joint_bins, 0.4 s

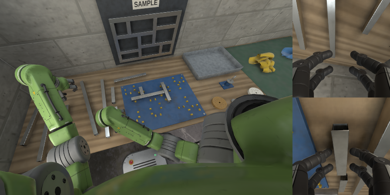R joints -53 -18 53 80 119 122 93, 417 102 19, 38 2 -92, -5 100 0, 34, tips 18 -25 146, 18 25 146, -18 25 146, -18 -26 146. L joints 15 -21 94 48 38 -115 -51, 589 334 165, 44 13 -89, -28 96 0, 35, tips 18 25 146, 18 -25 146, -18 -25 146, -18 25 146. Torso joints 679. Base. Camera 126 -16 683, 49 -13 -86, -25 -97 1

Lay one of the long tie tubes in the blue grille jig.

128 128 125 128 130 125 131 44 128 134 128 128 123 128 128 123 128 128 132 128 128 128 128 128 128 128 128 70 128 128 128 128 128 128 128 128 128 128 128 128 128 128 128 128
